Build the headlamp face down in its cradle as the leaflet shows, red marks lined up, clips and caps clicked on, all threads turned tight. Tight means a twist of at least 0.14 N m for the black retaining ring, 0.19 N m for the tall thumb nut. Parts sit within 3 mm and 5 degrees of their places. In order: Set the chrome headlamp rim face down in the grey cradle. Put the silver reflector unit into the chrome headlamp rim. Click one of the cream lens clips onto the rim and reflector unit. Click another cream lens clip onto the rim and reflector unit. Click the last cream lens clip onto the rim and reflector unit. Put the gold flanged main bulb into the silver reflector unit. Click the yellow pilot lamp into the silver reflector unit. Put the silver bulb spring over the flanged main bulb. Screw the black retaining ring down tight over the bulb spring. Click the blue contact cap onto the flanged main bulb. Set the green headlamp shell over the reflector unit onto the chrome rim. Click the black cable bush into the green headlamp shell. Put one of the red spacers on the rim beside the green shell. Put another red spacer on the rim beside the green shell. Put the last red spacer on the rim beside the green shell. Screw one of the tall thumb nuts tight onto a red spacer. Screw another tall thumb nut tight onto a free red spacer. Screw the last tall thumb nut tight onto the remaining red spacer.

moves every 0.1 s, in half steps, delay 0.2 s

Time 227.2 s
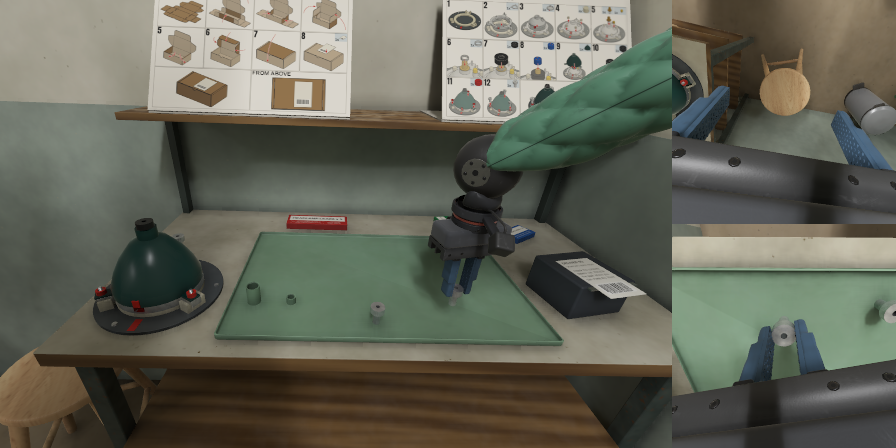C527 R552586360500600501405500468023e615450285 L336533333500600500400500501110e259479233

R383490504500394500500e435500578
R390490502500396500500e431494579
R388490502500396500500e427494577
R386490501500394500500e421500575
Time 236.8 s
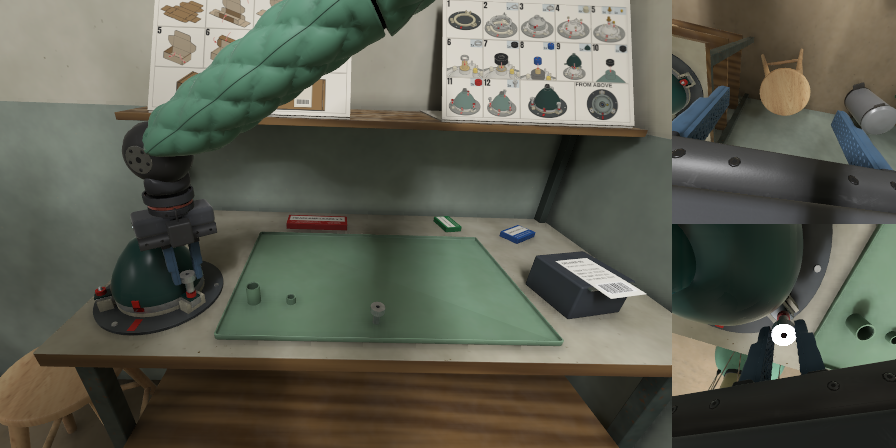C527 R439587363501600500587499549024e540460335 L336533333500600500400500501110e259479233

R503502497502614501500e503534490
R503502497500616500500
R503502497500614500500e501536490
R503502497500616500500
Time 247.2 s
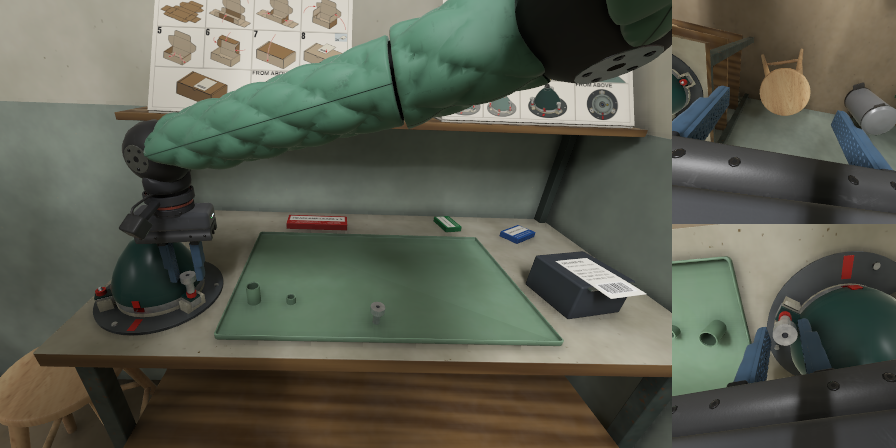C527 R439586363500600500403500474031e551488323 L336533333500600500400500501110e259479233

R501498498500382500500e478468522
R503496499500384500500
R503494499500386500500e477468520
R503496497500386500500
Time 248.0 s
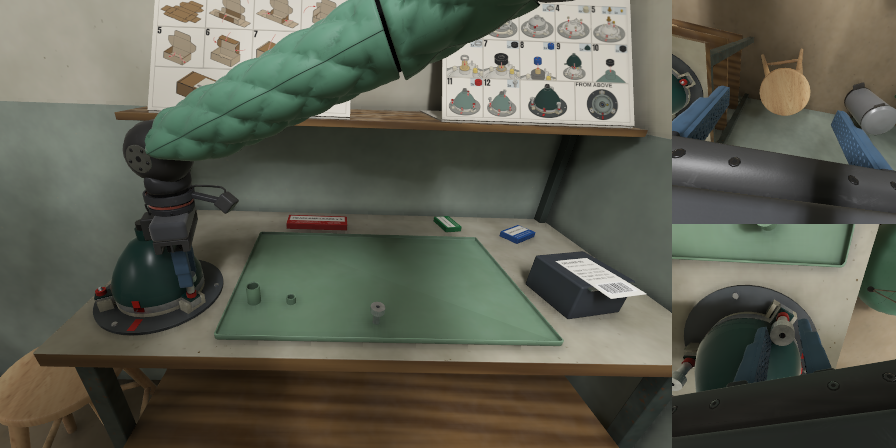C527 R439586363500600500538500408031e547472330 L336533333500600500400500501110e259479233

R503496499500384500500e474476515
R503498499500382500500
R501496498500384500500
R501498496500382500500e473482512
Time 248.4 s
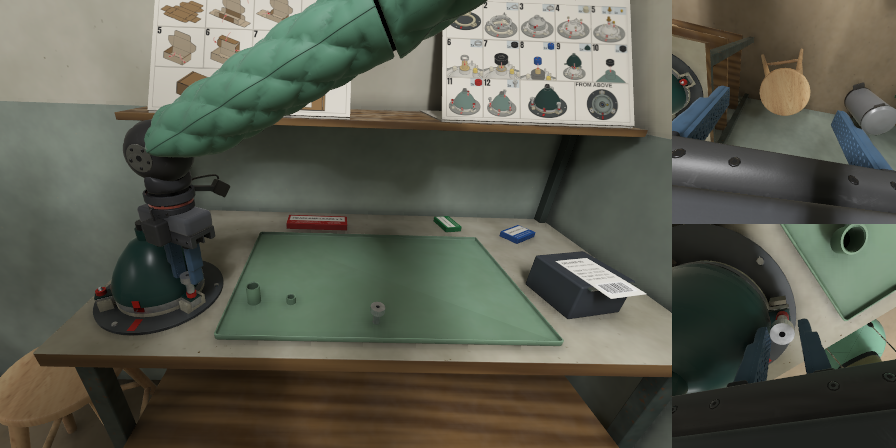C527 R439586363500600500595500467031e544466333 L336533333500600500400500501110e259479233

R503500497500384500500
R503504497500388500469
R503504499500424500500e477496507
R501500498500470500500
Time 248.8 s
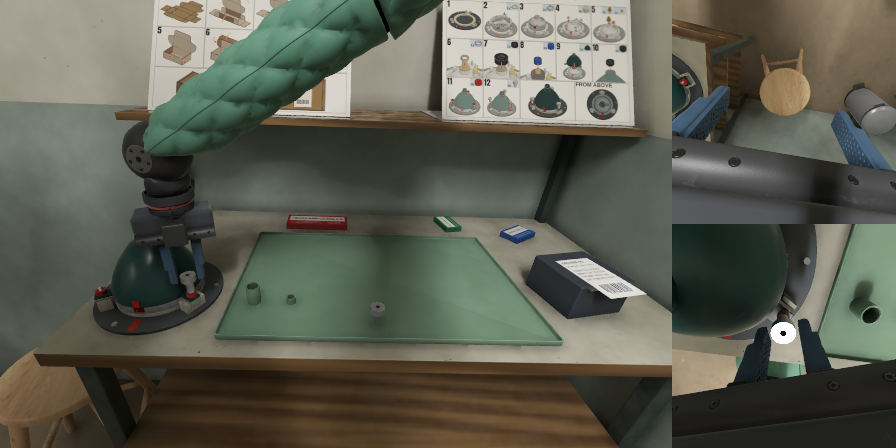C527 R439587363501600500587499548031e541461335 L336533333500600500400500501110e259479233

hold
hold
hold
hold
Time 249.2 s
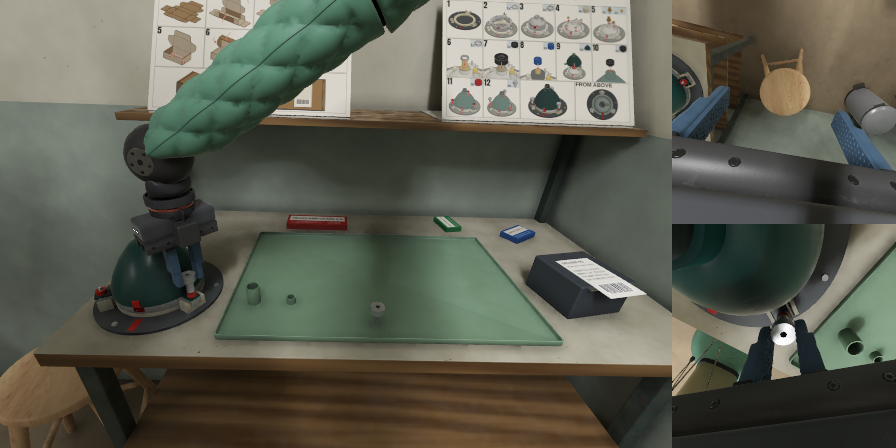C527 R439587363501600500566499575024e539459336 L336533333500600500400500501110e259479233

R501498496500548500500
R503498499500594500500e504528493
R503498499500614500500
R503498499500616500500e505532491
R503498499500616500500
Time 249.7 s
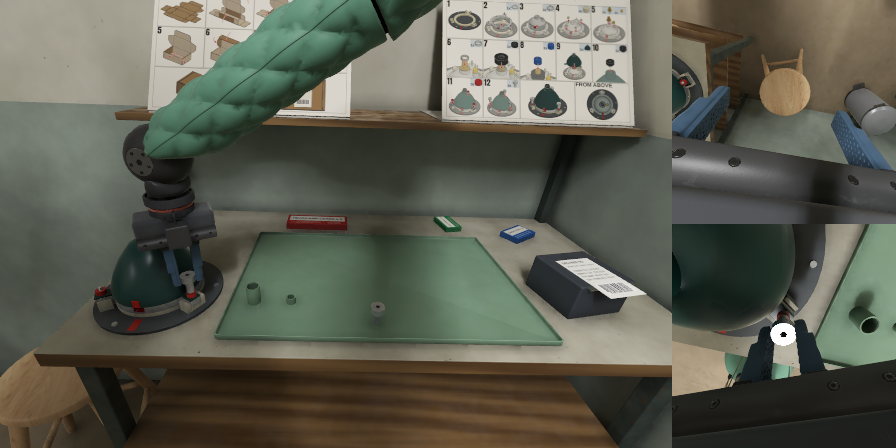C527 R439588363501600500592499540024e541461335 L336533333500600500400500501110e259479233

R503498499500616500500e503534490
R504498499500616500500
R505498497500616500500e504536489
R505498497500618500500
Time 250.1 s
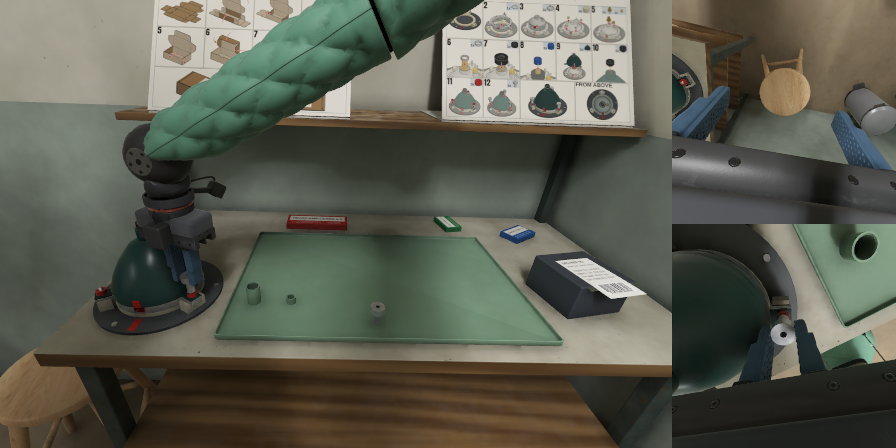C527 R439588363500600500591499458024e543467333 L336533333500600500400500501110e259479233

R505498497500614500500e502536488
R505498497500616500500
R506498496501618498500
R508498496501618498500e500540485
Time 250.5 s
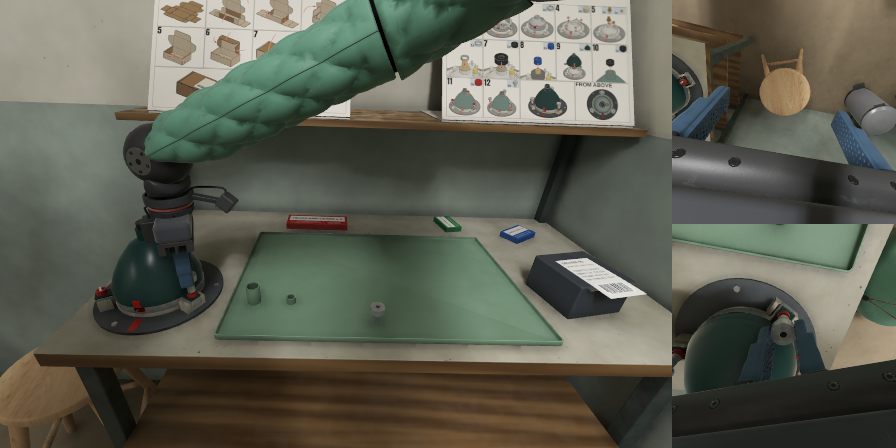C527 R439588363500600500529500404024e546473330 L336533333500600500400500501110e259479233

R506498494501618498500
R506498494501616498500e499538485
R506498494500616500500e499540485
R506498494500618500500e497542482
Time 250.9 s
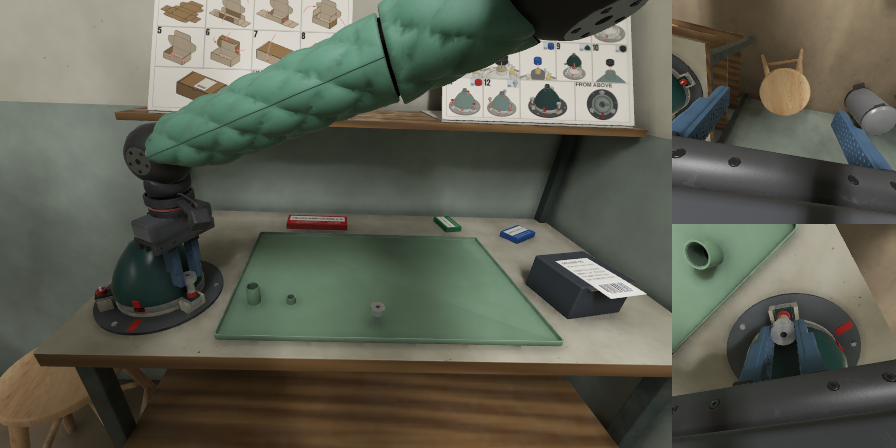C527 R439588364500600500447500415024e549481327 L336533333500600500400500501110e259479233

R506498494498614499500e495544482
R506500494498616499500e493544481
R504500493498618499500e494546479
R504500493498618499500e492546479
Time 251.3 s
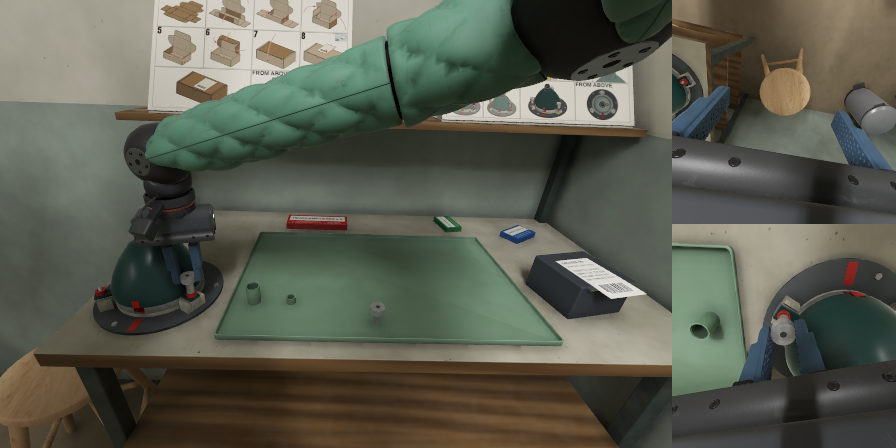C527 R439588364500600500401500483024e551488323 L336533333500600500400500501110e259479233

R504500493498616499500e493548477
R502500492500614500500e490548478
R502500492500616500500e489550475
R502500494500616500500e488550473
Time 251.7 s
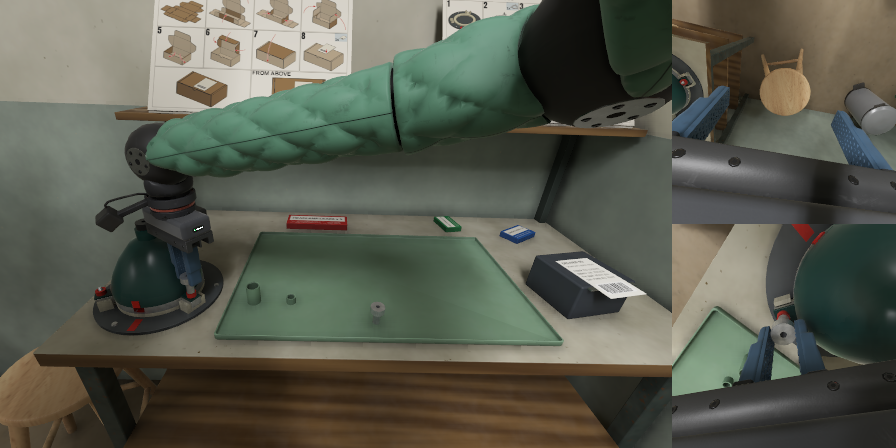C527 R439588364500600500423500564024e552497318 L336533333500600500400500501110e259479233

R502500494500612500510
R502500494500568500507
R501500496500526500500
R501498498
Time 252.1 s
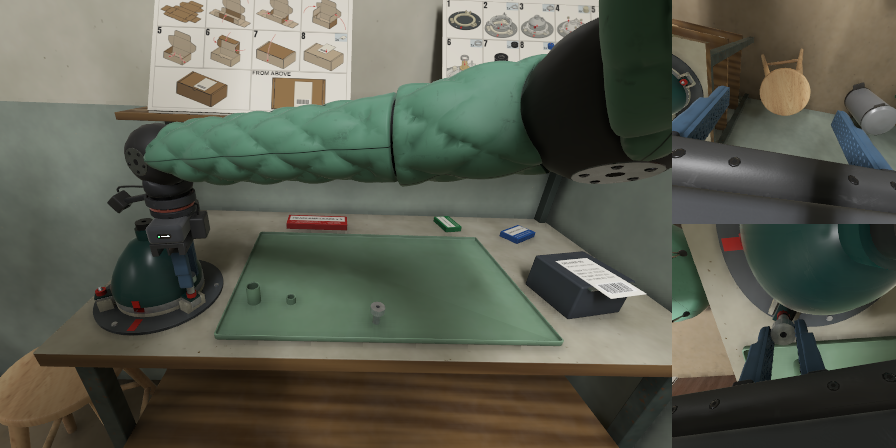C527 R439588363501600500491500600026e552506312 L336533333500600500400500501110e259479233

R501496498499492502500
R501492498499452502500e491476520
R501488498500412500500e492458533
R501488498500392500500e491454535
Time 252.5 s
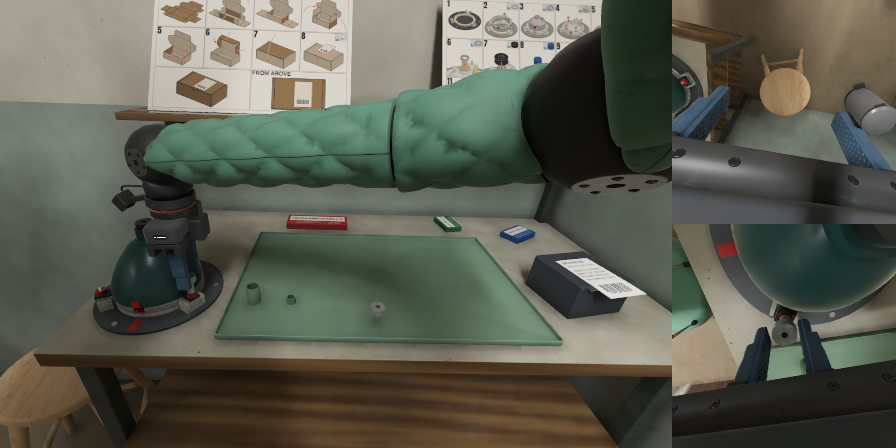C527 R439588363500600500490500599031e552508310 L336533333500600500400500501110e259479233

R501494496500386500500e490458530
R503496499500382500500
R503496499500386500500e487460527
R503496499498384499500
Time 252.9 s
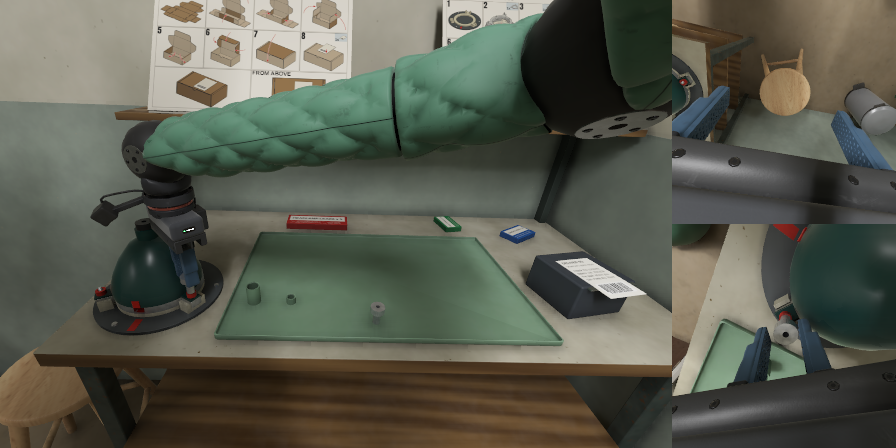C527 R439587363501600500423500563031e552499317 L336533333500600500400500501110e259479233

R503496499498384499500e483460528
R501498498497384501500
R501496498499386502500e482466524
R501496498500384500500
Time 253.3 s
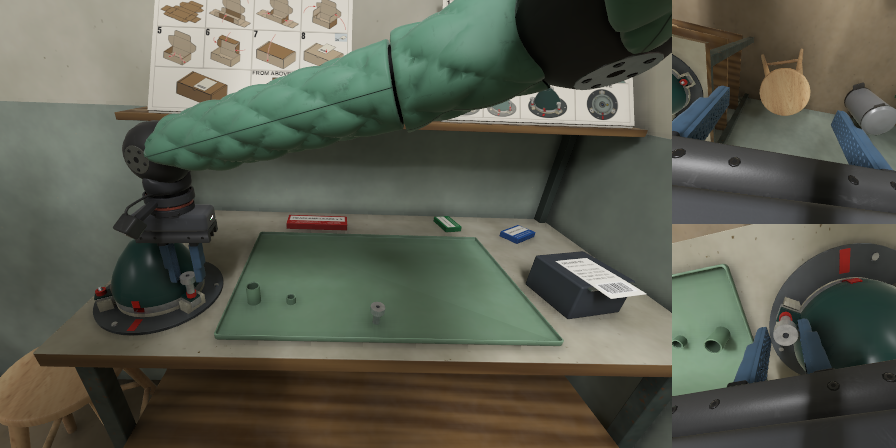C527 R439587363501600500401501484031e552490322 L336533333500600500400500501110e259479233

R503494499500386500500e478466522
R503496497500384500500
R503496499500384500500e479468520
R503498497500384500500
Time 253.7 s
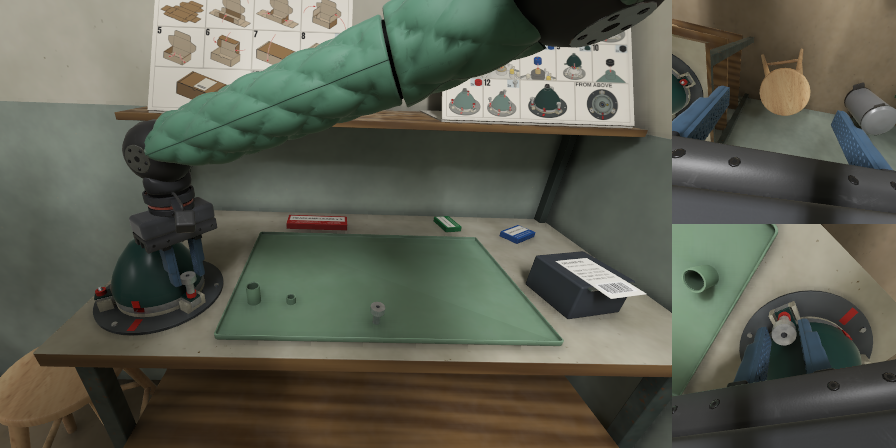C527 R439587363500600500445500416031e550482326 L336533333500600500400500501110e259479233

R501496498500384500500e475470519
R501496496498384499500
R501496498498386499500e474474517
R503498499500386500500
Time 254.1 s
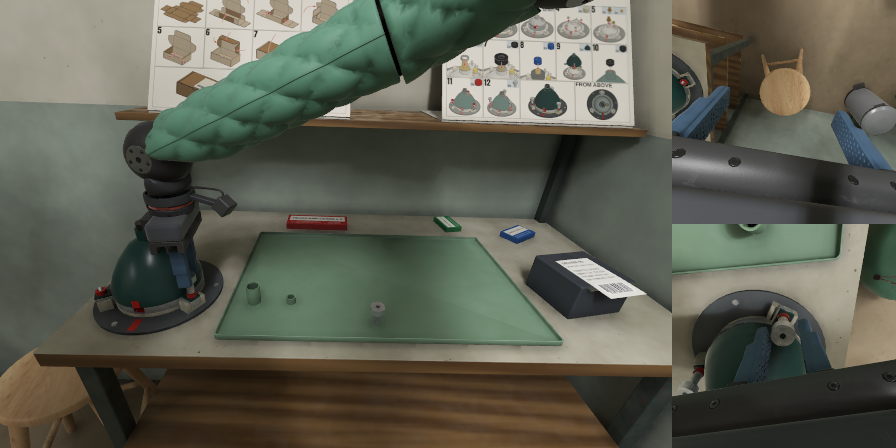C527 R439587363500600500526500404031e548475329 L336533333500600500400500501110e259479233

R503496499499384502500e476474515
R503496497500384500500
R501496498500384500500
R501496498500386500500e475480513
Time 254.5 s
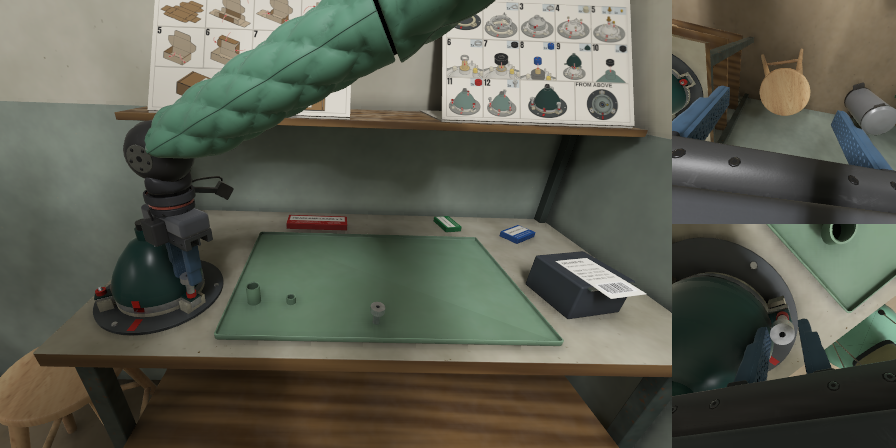C527 R439587363500600500589499455031e545468332 L336533333500600500400500501110e259479233

R503498499500386500500
R503500499500386500500e475482511
R503506497500392500469
R501502498499432502500
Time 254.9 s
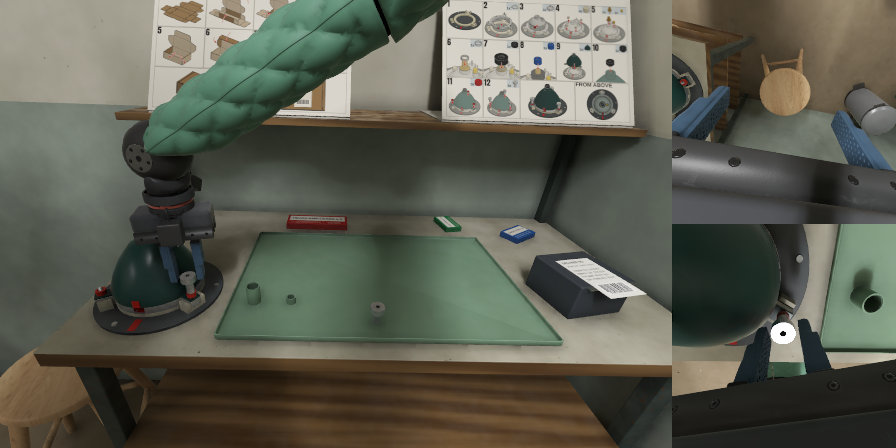C527 R439587363501600500593499536031e542462335 L336533333500600500400500501110e259479233

hold
R501498498500496500500
hold
hold
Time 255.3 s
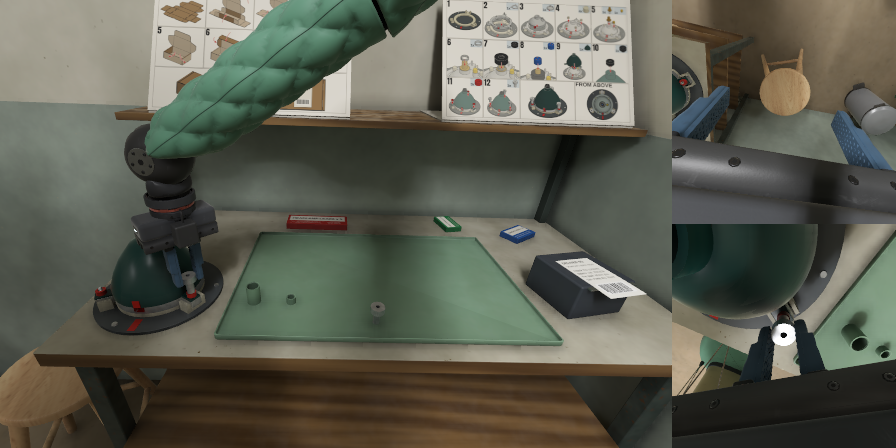C527 R439588363500600500571500570023e540460335 L336533333500600500400500501110e259479233

hold
hold
R503498499500546500500e494514498
R503498499500594500500
R503498499500612500500e502532492
